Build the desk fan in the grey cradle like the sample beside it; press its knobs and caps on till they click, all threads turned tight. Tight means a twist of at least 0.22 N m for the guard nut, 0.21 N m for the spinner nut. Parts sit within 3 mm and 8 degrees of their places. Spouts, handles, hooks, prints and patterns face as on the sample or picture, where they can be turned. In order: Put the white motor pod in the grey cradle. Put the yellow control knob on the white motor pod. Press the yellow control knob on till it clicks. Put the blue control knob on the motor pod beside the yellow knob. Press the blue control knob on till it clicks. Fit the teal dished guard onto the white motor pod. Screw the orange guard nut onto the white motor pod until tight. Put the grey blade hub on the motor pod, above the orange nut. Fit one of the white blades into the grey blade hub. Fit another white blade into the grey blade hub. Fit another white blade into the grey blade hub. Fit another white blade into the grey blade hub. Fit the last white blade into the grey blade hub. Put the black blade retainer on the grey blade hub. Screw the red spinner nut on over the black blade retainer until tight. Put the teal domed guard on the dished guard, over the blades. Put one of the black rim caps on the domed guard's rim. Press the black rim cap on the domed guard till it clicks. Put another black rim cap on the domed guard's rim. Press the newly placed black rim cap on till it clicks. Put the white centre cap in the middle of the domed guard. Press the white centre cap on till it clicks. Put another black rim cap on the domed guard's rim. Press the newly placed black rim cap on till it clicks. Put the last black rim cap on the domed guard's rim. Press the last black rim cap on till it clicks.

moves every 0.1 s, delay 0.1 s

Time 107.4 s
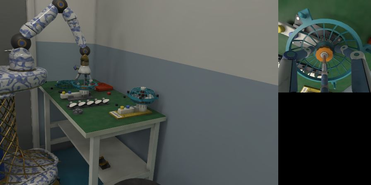C515 R408601642501600500578499562062t500461647i534520647m466519647e369468627

R500500500500447500500
R500500500500446500500
R500500500500446501500
R500500500500447501500
R500500500500447500500
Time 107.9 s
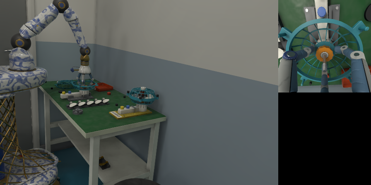C515 R408601642500600500487500599062t500461647i534520647m466519647e374468618

R500500500500447500500e507501488
R500500499500447500500
R500500500501446500500
R499500500501446500500
R500500499500447500500
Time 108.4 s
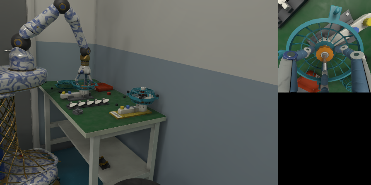C515 R408601642500600501408500540062t500461647i534520647m466519647e378469610

R500500500500446500500
R500500500500446500500
R500499500501450500500
R500500500501469500500
R500500500
